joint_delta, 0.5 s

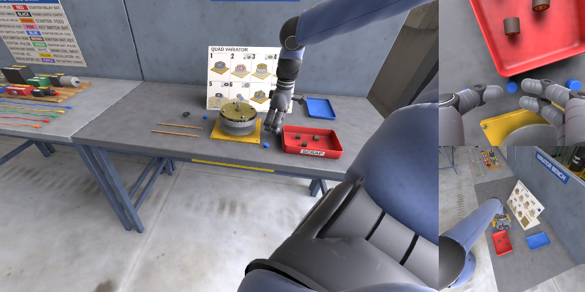R joints 8 126 -27 119 -57 22 11, 458 -702 26, 1 0 -100, -23 97 0, 25, tips 0 -25 158, 15 23 160, -15 23 160. Torso joints 536. Base. Head -43 39. Camera 115 -67 483, 57 -53 -63, -68 -73 0

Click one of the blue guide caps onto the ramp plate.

R489492493500513485502501t500500500i500500500m500501500 B500500500
